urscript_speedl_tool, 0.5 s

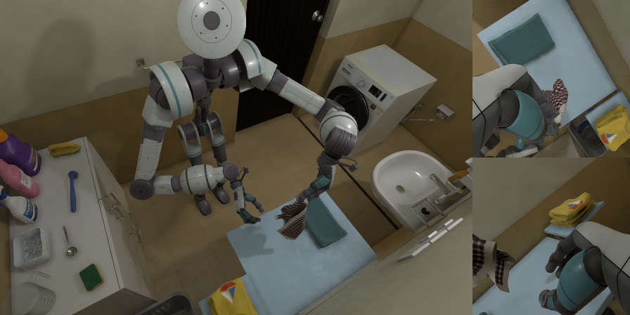R 183 1134 453, 82 44 -38, -42 -1 -91, 32, tips 22 32 153, 30 84 154, 6 84 154. L 317 837 409, -70 52 -49, -54 -83 -13, 0, tips 21 -52 154, 29 -66 156, 5 -62 155. Base. Camera 2055, 5 82 57, 100 -6 0

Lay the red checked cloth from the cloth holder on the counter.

speedl(in_tool([0.019, -0.021, 0.026, -0.25, 0.06, 0.09]), a=5) # right
rq_move(186) # right
set_thumb([0.000, 0.000, 0.000]) # right
set_index([0.000, 0.000, 0.000]) # right
set_middle([0.000, 0.000, 0.000]) # right
speedl(in_tool([0.000, 0.000, 0.000, 0.00, 0.00, 0.00]), a=5) # left
rq_move(255) # left
set_thumb([0.000, 0.000, 0.000]) # left
set_index([0.000, 0.000, 0.000]) # left
set_middle([0.000, 0.000, 0.000]) # left
set_base([0.000, 0.000, 0.000])
